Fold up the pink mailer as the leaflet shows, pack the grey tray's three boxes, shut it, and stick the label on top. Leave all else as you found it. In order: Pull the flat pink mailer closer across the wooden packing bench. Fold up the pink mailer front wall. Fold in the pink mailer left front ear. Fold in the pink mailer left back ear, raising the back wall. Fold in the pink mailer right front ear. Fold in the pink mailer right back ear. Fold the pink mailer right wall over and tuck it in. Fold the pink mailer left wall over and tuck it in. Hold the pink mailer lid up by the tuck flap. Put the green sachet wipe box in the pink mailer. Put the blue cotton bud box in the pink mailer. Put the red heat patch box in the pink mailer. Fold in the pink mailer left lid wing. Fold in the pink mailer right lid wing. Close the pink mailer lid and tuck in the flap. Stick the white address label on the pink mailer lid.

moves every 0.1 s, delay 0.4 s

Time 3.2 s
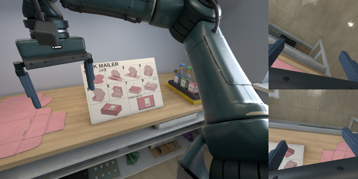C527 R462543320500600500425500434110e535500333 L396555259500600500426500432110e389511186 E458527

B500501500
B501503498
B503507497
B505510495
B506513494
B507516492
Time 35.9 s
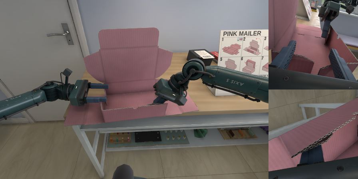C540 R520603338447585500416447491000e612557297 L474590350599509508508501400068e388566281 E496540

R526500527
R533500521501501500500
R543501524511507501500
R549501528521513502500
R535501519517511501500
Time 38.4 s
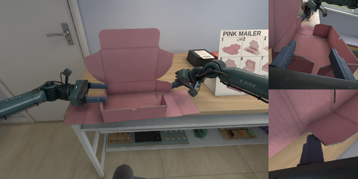C540 R546604373449574544416447491000e618558289 L474590350599509508507501400068e387566281 E496540

R466495486493496499500
R466496494495497500500
R469497501
R473498508
R476500513
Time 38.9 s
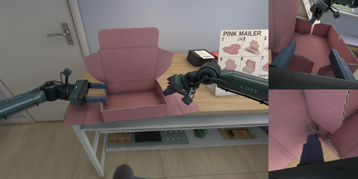C540 R532602360449579535415449491000e617556292 L474589350599509508508501400068e388566281 E496540

R480501516
R486501516
R492500512
R498500506
R508500492
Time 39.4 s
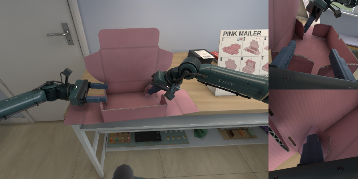C540 R518601364449579533415448491000e606558301 L474589350599509508508501400068e388566281 E496540

R520501480
R530502480
R536503487
R546501488495497500500
R554497486490494500500
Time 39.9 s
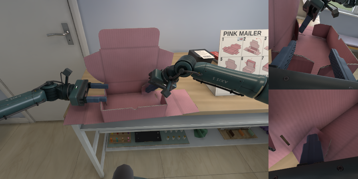C540 R520601363448579533415448491000e609557300 L474589350599509508507501400068e388566281 E496540

R555496479489496501500
R553497472490500500500
R553499469491502499500
R553503470492502500500
R552510471492502500500
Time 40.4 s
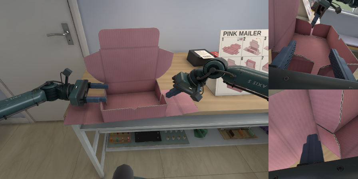C540 R545600354446582522416447493000e623555284 L474589350599509507507501400068e388566281 E496540

R549515473492502499500
R532512483494502499500
hold
hold
R499501501
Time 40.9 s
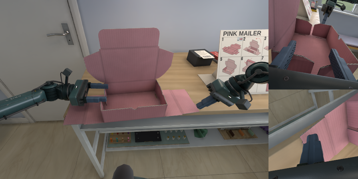C540 R573603337448584512415447504000e633550263 L474589350599509508507501400068e388566281 E496540

R498501502
R487498510
R472495520e491505527
R464496526e487506534
R464498527e484506536
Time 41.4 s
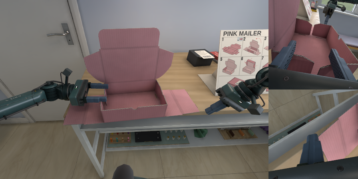C540 R576605336448585510415447506000e634549262 L474589350599509508507501400068e388566281 E496540

R465501526500500501500
R465504526
R465507526
R466508525
R478511516
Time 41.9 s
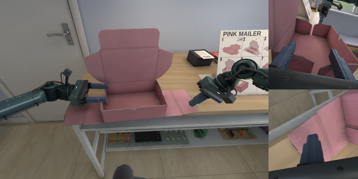C540 R559603348448585510415447506000e627553279 L474590350599509508507501400068e388566281 E496540

R492513506
R500510501
R501505500
R501504495500502499500 L500509499499502501500
R502504489500505499500 L500509499499505501500
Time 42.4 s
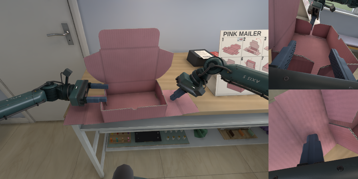C540 R545608358447584510416447506000e617557291 L474590350599509508507501400067e388566281 E496540

R502505484499505500500 L500509499498506501500
R502506484499505500500 L500509499498505502500
R501506488 L499509499499503502500
R501505493498501499500
R501497497
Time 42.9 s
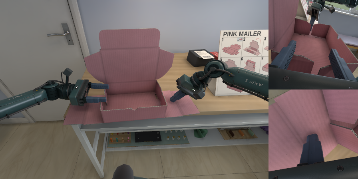C540 R546608355448584514416446509000e620557288 L474590350600509502502501400067e389567283 E496540

R502488496
R517486486
R534491473
R544496466500499500500
R544499465
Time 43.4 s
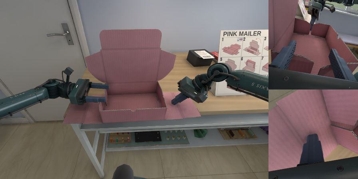C540 R546606351449584515416447513000e622556285 L474590349600509500500501400067e390566283 E496540

R544503465
R542507467499499500500
R528506479
hold
hold
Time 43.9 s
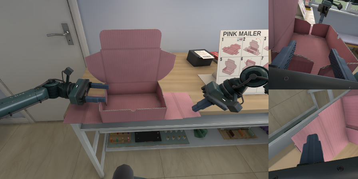C540 R568603334448584515416447512000e634549262 L474590349600509500500501400067e390566283 E496540

hold
hold
hold
hold
R500501502
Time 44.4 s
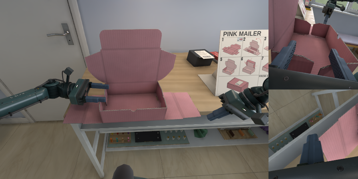C540 R575605329448584514416447512000e636546254 L474590349600509500500501400067e390566283 E496540

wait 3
R498521510500498500500 L500510500
R497538519500497500500 L500511500
R496531519 L500512500
R495512515 L500513500
R494494509
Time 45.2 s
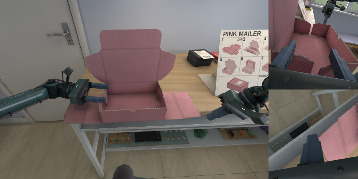C540 R575606329448584514416447511000e635548257 L474590350600509500500501400067e390566284 E496540

R492481504
R491471501500500501500
R488465501
R480460501500498503500
R472457500500496505500e499493508
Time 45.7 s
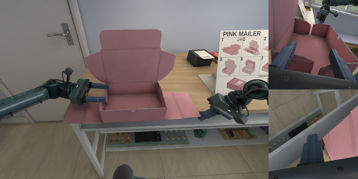C540 R572614337448584513416447509000e633551264 L474590350600509500499502400067e390567284 E496540

R467459498500494505500
R471468498500494503500
R498497500500499501500 L499514499497501502500
R527524504500504499500
R537540509500506497500
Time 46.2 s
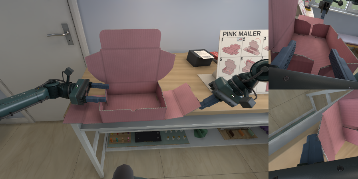C540 R563593336444582511418443506000e632548267 L474590350600509500500502400068e390567284 E496540

R532541517500505496500
R519531530499503497500
R506519543499501497500
R495509545
R489501539500500500500
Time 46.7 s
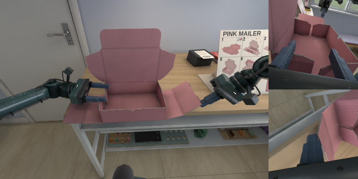C540 R570599338445583512417444508000e633549265 L474590350600509499499503400067e390567284 E496540

R486492524501500502500
R485484508501500503516e496496508
R486477500500499503500e500493501
R485474499500497503532e499492503
R480470498500495503500
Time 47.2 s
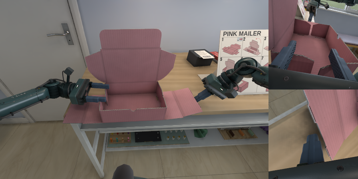C540 R570606358447584512416446509000e625555281 L474590350600509499499502400067e390567284 E496540

R473468497500493502530
R469472498501493501500
R468478499502494501526
R468486499502495500500
R466491500503497500500
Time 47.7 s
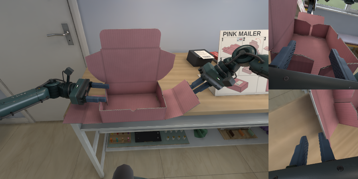C540 R562592358442581510419442505031e623551285 L474590350600509499499503400069e390567284 E496540

R465496500504500499500
R466499499504502496500
R470502499504502493500
R476506500504502490500
R482510500505503488500e488489513
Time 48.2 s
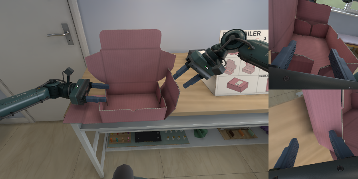C540 R544582357441580509419441495062e618550292 L474590350600509499499502400067e391567284 E496540

R485513500506503486500e488490511
R489515501508503485500
R492517501509503485500
R497516501509502485500
R500515501509502484500
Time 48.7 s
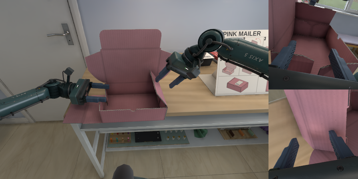C540 R531584356456588520410457494062e611545299 L474589350600509499499502400067e391567284 E496540

R504516501509502486500
R507516502509501488500
R510514502509501489500
R511510502508501491500
R508506501505500494500
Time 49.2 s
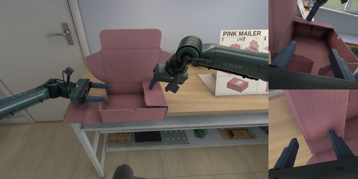C540 R528591356483591538401484494062e605543304 L474590350600509499499502400067e391567284 E496540

hold
hold
hold
hold
hold
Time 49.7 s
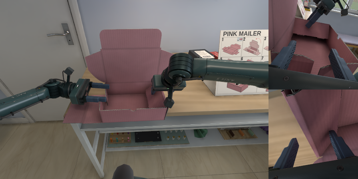C540 R532595356496586551400499493063e605544304 L474590350600508499499502400067e391567284 E496540

R498508501501501499500
R495514501502501500487
R493518501501500500500
R495518501500500499460
R498512501500500499460
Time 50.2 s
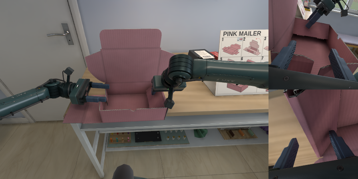C540 R532596356496586551400499494062e604544305 L474590350600509499499502400067e391567284 E496540

R500507502499500500460
R503502502
R505500502
R506499502
R505499502
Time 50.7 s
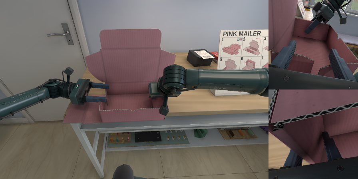C540 R529602356497584553400500494028e602548306 L474590350600509499499502400067e391567284 E496540

hold
hold
hold
R500503501500500498497 L499511499
R500507501500500496500 L499509499
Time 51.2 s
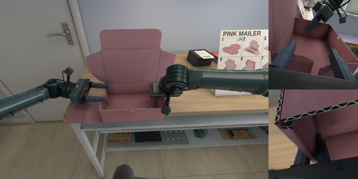C540 R531602356496585553400499494009e604547305 L474590350600509499499502400067e391567284 E496540

R500512501 L499507499
R500517501500501498508 L499506500
R500522501500501498500
R500520501499501498508 L500506500
R500520500499501498500
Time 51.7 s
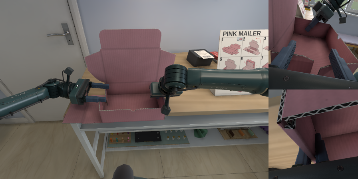C540 R531602356498585553400502494009e603547306 L474590350600509499499501400068e390566284 E496540

R500523501
hold
R500522501502500498510
R501521502502500498506
hold
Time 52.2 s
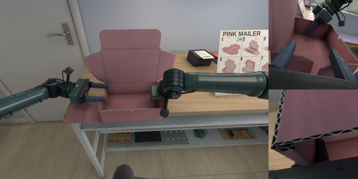C540 R530606356499586552400502494010e602549306 L474590350599510500499501400068e390566284 E496540

hold
hold
hold
hold
R500512502503501501500 L499497500
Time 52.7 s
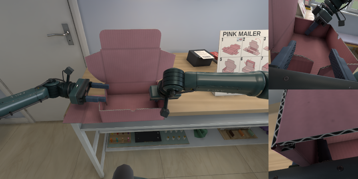C540 R531606356499586551400502494016e602549306 L474590350600510499499501400068e390566284 E496540

R500504502503501502500 L496489499
R501500503504501502500 L485485494
R501498503 L472490488502501502460e483487484
R501499501 L464500483514507510460e484483486
R500500500502500500484 L462509481527513518460e486481487
R500500500501500500500 L461513481534516523460e487480488
L460515481535517524460
R500501501 L461517479534517524461
